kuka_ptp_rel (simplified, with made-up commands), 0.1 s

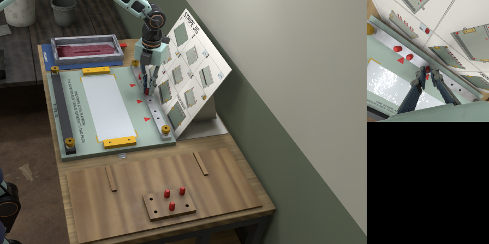R joints -30 62 -24 71 27 52 129, 619 176 55, 0 0 -100, 79 -62 0, 14. Torso joints 428. Base. Camera 241 -1023 943, 32 71 -63, 94 -32 12

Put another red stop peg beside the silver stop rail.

PTP_REL {A1 0.01, A2 0.03, A3 0.01, A4 0.01, A5 0.02, A6 -0.05, A7 -0.01}
GRIP(25.6)
